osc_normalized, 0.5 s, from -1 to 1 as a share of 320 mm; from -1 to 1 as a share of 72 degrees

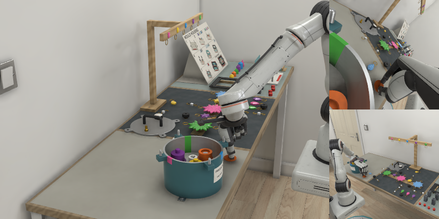R 409 186 33, -13 -12 -98, 49 -87 4, 2, tips 21 48 176, 23 80 178, 9 62 95, -14 59 84, -30 58 76. Base. Camera -49 1576 790, 43 -82 -37, -89 -45 -3

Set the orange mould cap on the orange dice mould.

[0.021, 0.065, 0.227, 0.000, -0.001, 0.024, 1.00, 0.000, 0.000, 0.000, 0.000, 0.000, 0.000, 0.000, 0.000, 0.000, 0.000, 0.000, 0.000, 0.000, 0.000, 0.000, 0.000, 0.000, 0.000]
